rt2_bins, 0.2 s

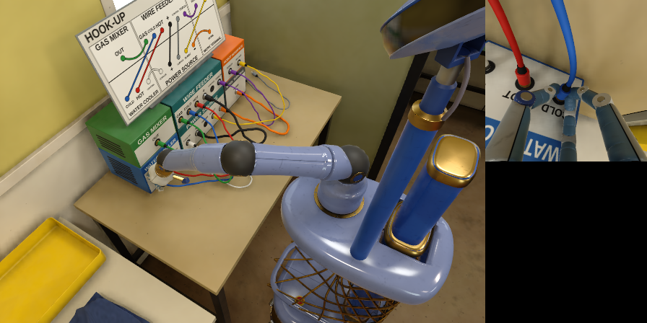R 694 197 868, 51 -8 -85, 16 99 0, 9, tips 0 -18 149, 8 7 146, -2 9 145. Base. Camera -34 684 1911, 36 -54 -76, -85 -52 -4

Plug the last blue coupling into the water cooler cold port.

0 122 128 128 127 128 132 181 128 128 128 128 128 128 128 128 128 128 128 128
